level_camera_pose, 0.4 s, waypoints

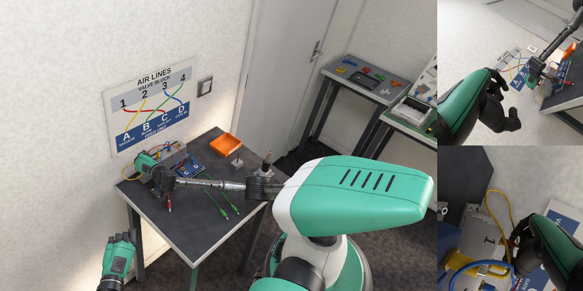R -179 978 950, 2 33 95, -100 -1 2, 0, tips 18 35 106, 18 57 108, 6 44 64, -10 42 57, -22 42 51. L -175 895 517, -21 57 79, -28 74 -61, 22, tips 17 -21 107, 17 -73 107, 6 -44 74, -10 -41 66, -21 -39 60. Base. Camera 1076, 8 68 73, 99 -11 0
R455744487502533595400499502000t500500500i500500500m500500500r500500500l500500500 L456724379479557579472574439022t500500500i500500500m500500500r500500500l500500500 B500500500

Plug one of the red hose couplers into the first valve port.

R456739481501536593400499501023t498485501i497517499m500499510r500498506l500498505 Lm499500500
